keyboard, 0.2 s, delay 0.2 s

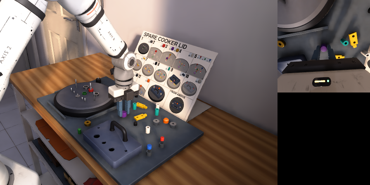R -45 522 780, -1 100 0, 81 0 59, 24. Base. Camera 557, 1 48 87, 100 -3 0

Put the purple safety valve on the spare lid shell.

> a1 r14 w1 x24
